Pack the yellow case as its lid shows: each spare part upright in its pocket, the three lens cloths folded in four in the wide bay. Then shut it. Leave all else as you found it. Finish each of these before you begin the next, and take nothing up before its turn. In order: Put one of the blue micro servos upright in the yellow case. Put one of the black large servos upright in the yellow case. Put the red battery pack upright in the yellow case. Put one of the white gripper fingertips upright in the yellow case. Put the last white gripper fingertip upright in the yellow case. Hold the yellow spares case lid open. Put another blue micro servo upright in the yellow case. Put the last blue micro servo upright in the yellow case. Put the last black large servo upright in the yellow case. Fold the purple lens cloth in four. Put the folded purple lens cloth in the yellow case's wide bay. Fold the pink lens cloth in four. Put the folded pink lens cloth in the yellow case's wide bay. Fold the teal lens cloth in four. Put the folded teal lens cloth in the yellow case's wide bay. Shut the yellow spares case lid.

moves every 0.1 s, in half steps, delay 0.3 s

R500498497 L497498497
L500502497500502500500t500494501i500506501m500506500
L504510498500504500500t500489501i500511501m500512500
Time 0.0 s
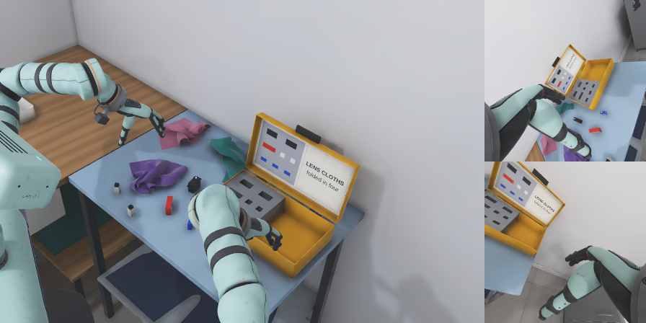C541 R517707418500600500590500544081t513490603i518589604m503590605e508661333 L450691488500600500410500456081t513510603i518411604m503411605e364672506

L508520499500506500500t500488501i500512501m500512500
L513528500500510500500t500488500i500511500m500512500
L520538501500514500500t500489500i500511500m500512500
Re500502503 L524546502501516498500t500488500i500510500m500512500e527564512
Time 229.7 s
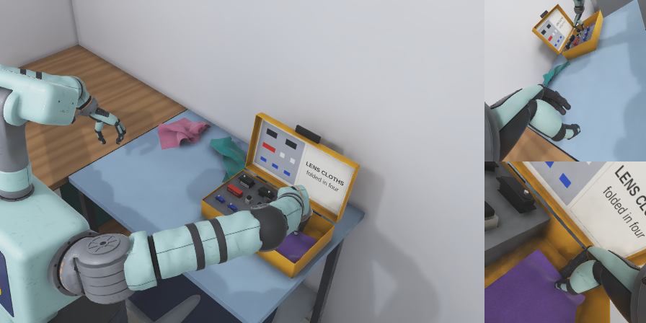C541 R555771491494600493565509576000t510531604i517541605m505544606e521687416 L411750556502600492401500484029t513482604i518440605m503440605e323682531

Rt501489501i500511500
Rt500495500i500503499m499504500
hold
hold
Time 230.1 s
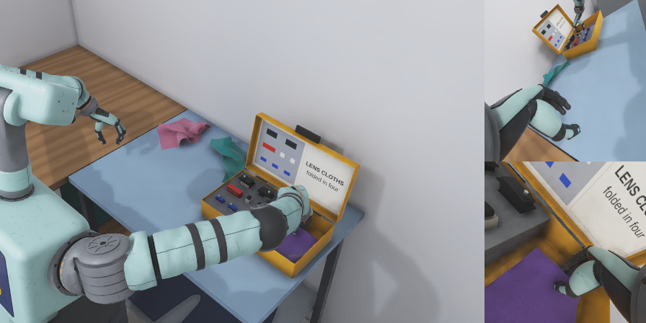C541 R555771491494600493565509576022t513522604i518557605m504557605e521687416 L411750556502600492401500484029t513482604i518440605m503440605e323682531

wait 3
R498496499501500498500 L503496500500498500500t500498500i500501500m500501500
R500494500503500497500 L504496501500496500500t501492499i500505499m500503499
R503494500505500494500 L507498504502494501500t500498500i500501500m500501500
R503492500508500494500 L511498506502490501500t500491498i500505499m500503499
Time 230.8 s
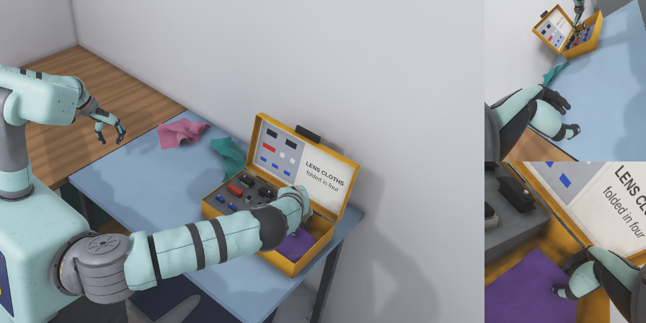C541 R555771491494600493565509576022t512522604i518557605m503557605e521687416 L411750556502600492401500484029t513482604i518440605m503440605e323682531

R500482500508500494500 L514498509502488501500t499503501i500499501m500500501
R498472499507500495500 L517498511502486501500
R495458493 L520500514503484500500t500505501
R493446489 L521500515503482500500i500499500
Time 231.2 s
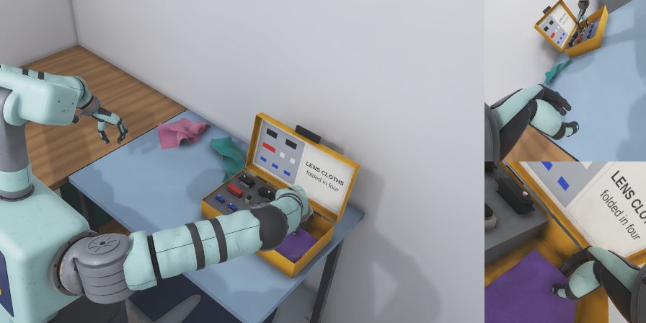C541 R555770492498600497565503576022t512522604i518557605m503557605e521685415 L413750558501600493402500478019t513475603i518444605m503442605e325682532

R486444483503500503500 L523498516503480500500
R481446476505500507500 L523498516503480503500
R479448472505500507500 L523498516503480503500
R477450471505498507500e502468460 L523500516504482501500
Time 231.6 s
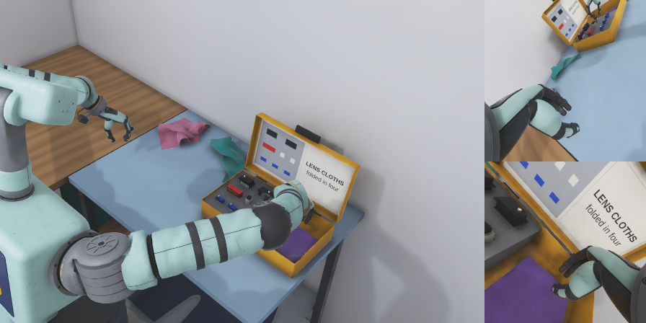C541 R555760491499600500565500576022t512522604i518557605m503557605e522678410 L418750562502600494406500466026t513480604i518442606m503442606e329684534

R472456472506498508500e499466463 L523500516504482501500
R464464471507500511500e499476460 L523500516503480500500
R457472470508500512500e501488454 L521500515503480500500
R451480468510500513500e500490456 L521498515504482501500
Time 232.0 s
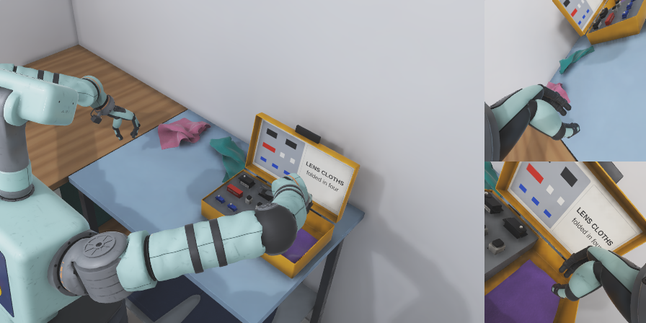C541 R549749485494600506565500576022t512522604i518557605m503557605e523670400 L424751566501600496413499451026t513480604i518441605m503442606e335686537

R449484468511500515500 L523498516503482503500
R450486469510500516500 L524500517502480501500
R450486469510500516500 L524504517503480500500
R447486470511500515500 L523506519504482501500
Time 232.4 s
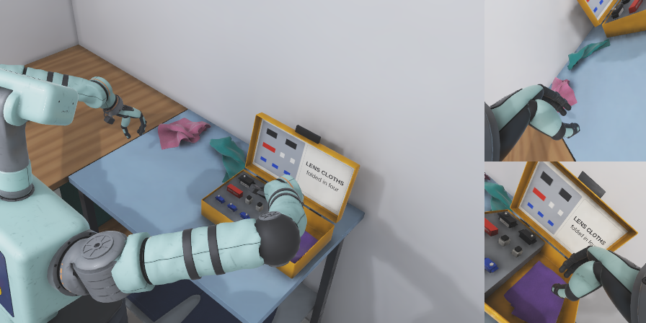C541 R540744480487598512565500576022t512522604i518557605m503557605e522667389 L428752570501600498420499440026t513480604i518441605m503442606e341687539

R447486470511500515500 L525508520502482501500
R447486470511500515500 L528510520502480501500
R447486470511498515500 L528512520503480500500
R449484471510498513500 L528514520501480498500
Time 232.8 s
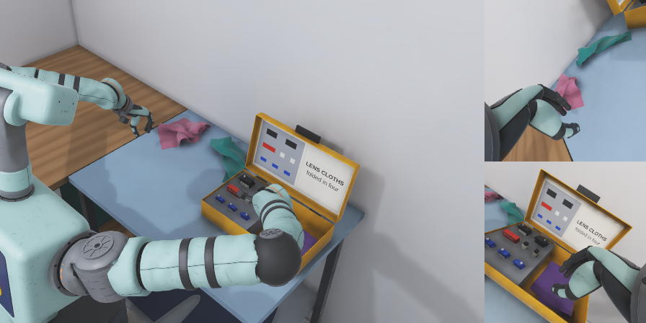C541 R527741473475595521565500576022t512522604i518557605m503557605e522667378 L435754575500600499431499427026t513480604i518441605m503442606e348690540

R449486471510500513500 L528516520501482498500
R449486471511500515500 L528516520502482501500
R452486474510500513500 L526514519502482501500
R459488477508498512500 L523512516501484498500
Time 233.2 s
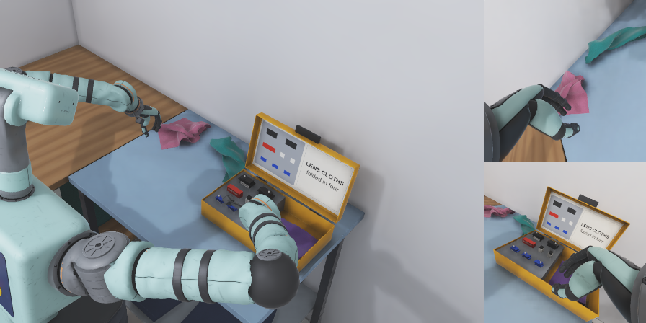C541 R518738467468590528565500576022t512522604i518557605m503557605e519668368 L440757580500600499442499419026t513480604i518441605m503442606e358694541

R467490481507498511500 L517510514501488498500
R471492484505500507500 L514506511503490500500
R478494489503500505500 L509504508503492500500
R484494492503500505500 L506504505500496500500
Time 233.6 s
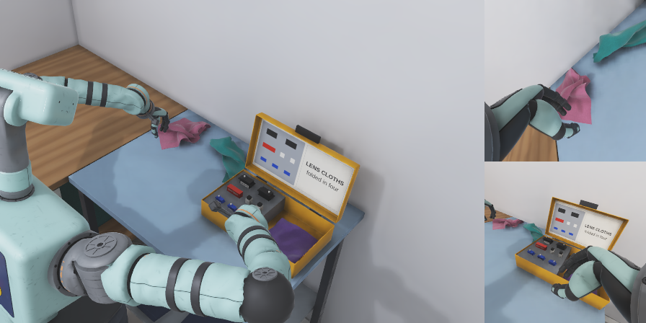C541 R508736462459585534565500576022t512522604i518557605m503557605e517669361 L446761584500600499452499412026t513480604i518441605m503442606e366698541

L503500503500498500500
hold
hold
hold
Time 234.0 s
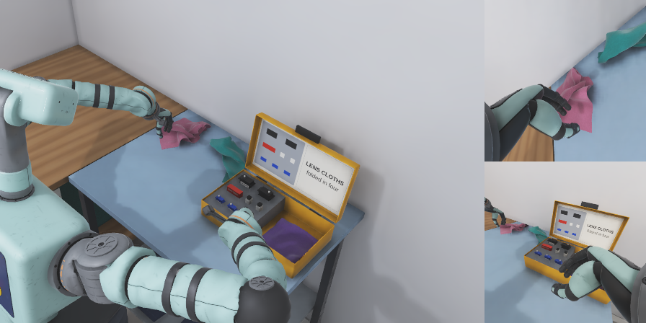C541 R504734460456582537565501576022t512522604i518557605m503557605e516669358 L448762586500600499457499410026t513480604i518441605m503442606e370699540

hold
hold
L496498499
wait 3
L498504499t500497500i500502500m500502500
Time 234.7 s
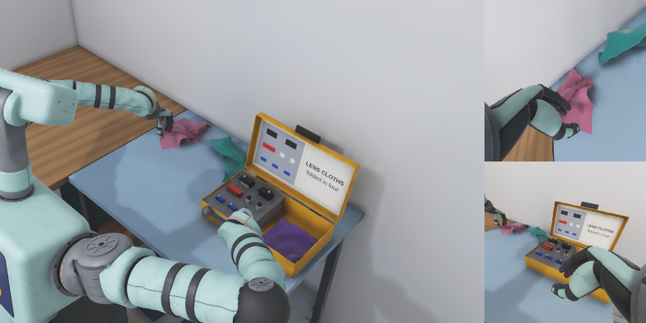C541 R504735460456582537565501576022t512522604i518557605m503557605e516669359 L448762586500600500457500410026t513480604i518441605m503442606e370699540

L498512499t500492499i500505499m500503499e510504498
L497522497500498500500t500497500i500502500m500502500e510508498
L498528499t500501500m500500499
L498534499m500499500
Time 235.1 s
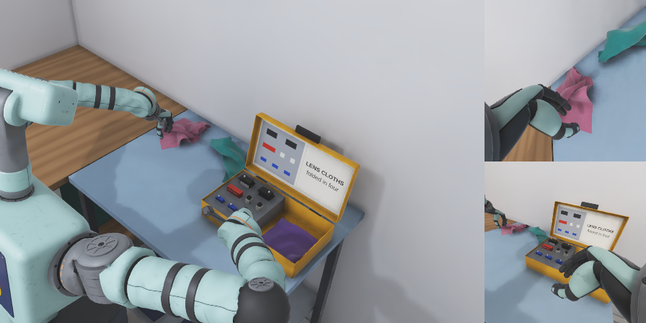C541 R504734460456582537565501576022t512522604i518557605m503557605e516669359 L448764586500600500457500410019t513476604i518444605m503444605e370699540

L498530499501498498500i500499500
L497524497
L497516497
L498506499
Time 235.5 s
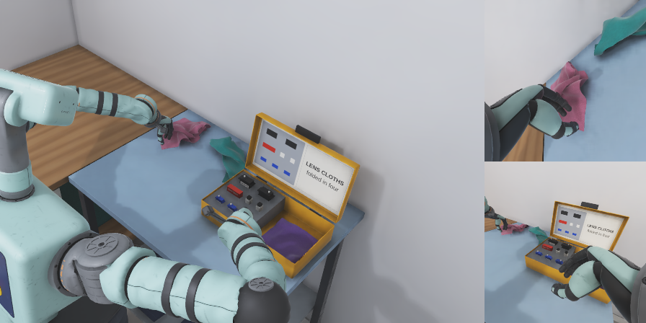C541 R504735460456582537565501576022t512522604i518557605m503557605e516669359 L448771586500600500458500409022t513478604i518444605m503443605e372703539

L498500499
hold
hold
hold
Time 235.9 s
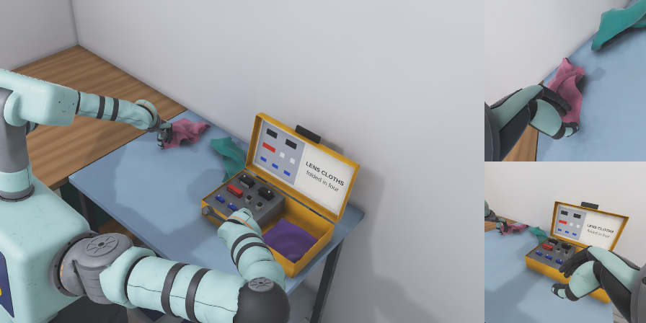C541 R504735460456582537565501576022t512522604i518557605m503557605e516669359 L448774586500600500458500409022t513478604i518443605m503443605e372705539

L498498499
L498500499
hold
L497498497
L497498497
L498500499
hold
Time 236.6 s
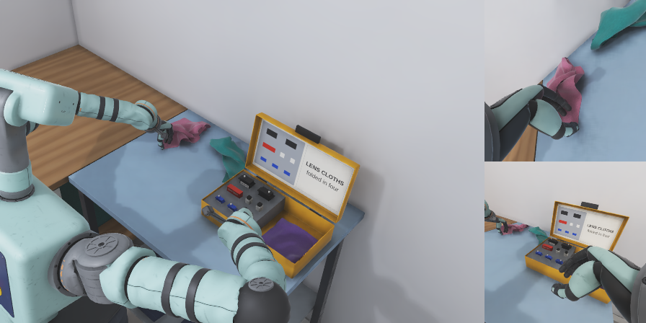C541 R504735460456582537565501576022t512522604i518557605m503557605e516669359 L448775586500600500458500409022t513478604i518443605m503443605e372705539

hold
Lt500498500i500502500m500502500
Lt500495500i500505500m500505500
hold
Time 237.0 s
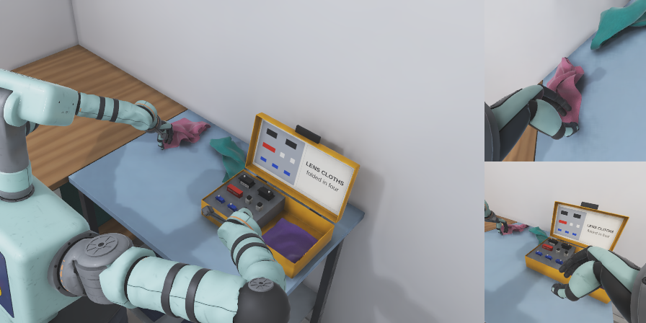C541 R504734460456582537565501576022t512522604i518557605m503557605e516669359 L448775586500600500458500409022t513478604i518443605m503443605e372705539

Lt500496500i500505500m500505500
Lt500496500i500505500m500505500
Li500505500m500505500
L496502499t500496500i500505500m500505500
Lt500496500i500505500m500505500
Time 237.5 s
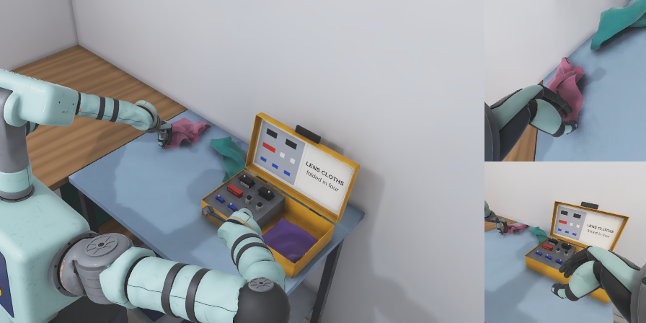C541 R504735460456582537565501576022t512522604i518557605m503557605e516669359 L448775586500600500458500409012t513473604i518449605m503449605e372705539

L498500499t500496500i500505500m500505500
L498500499t500496500i500505500m500505500
Lt500495500i500505499m500505500
Lt500495500i500505499m500505500
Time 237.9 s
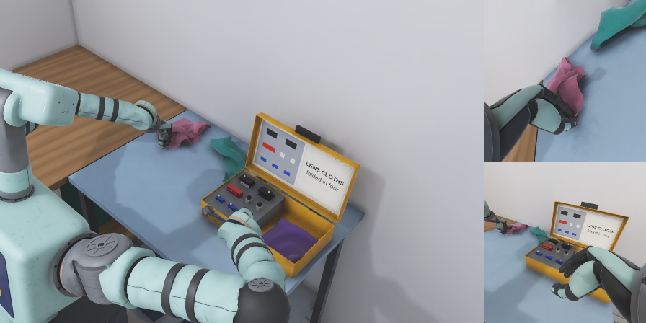C541 R504734460456582537565501576022t512522604i518557605m503557605e516669359 L448775586500600500458500409002t513469604i518455605m503455605e372705539

Lt500494500
Lt500493499
R497498500 Lt500491498i499505498m500503499
Lt502482493i498512495m501506497
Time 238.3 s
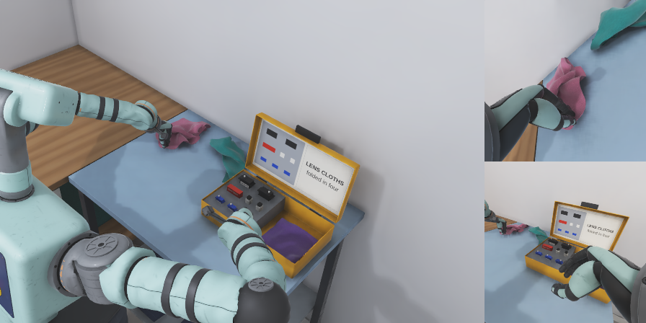C541 R504734460456582537565501576022t512522604i518557605m503557605e516669359 L448774586500600500458500409000t513467605i518459605m503460606e372705539

Lt503472487i497517491m501509495
Lt504470485i497519490m501509495
hold
Lm500508495
